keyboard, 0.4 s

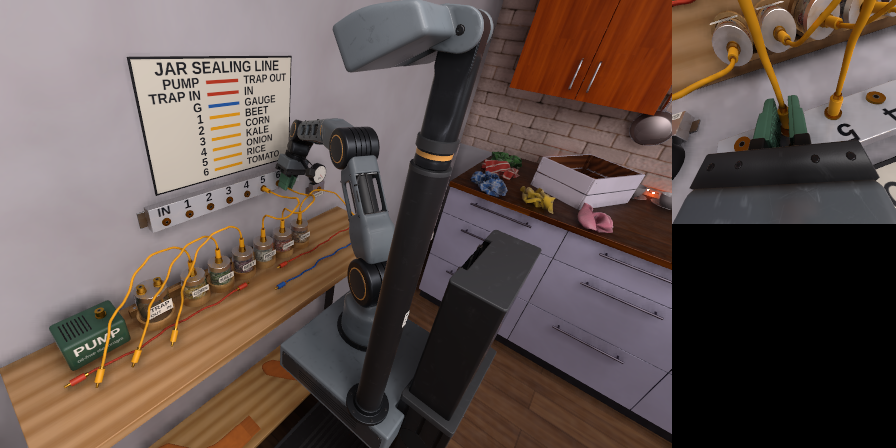R -123 510 1047, -26 96 -11, -63 -26 -73, 14. Base. Camera 757, 5 53 85, 99 -10 0

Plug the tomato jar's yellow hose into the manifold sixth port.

> a4 w3 x14
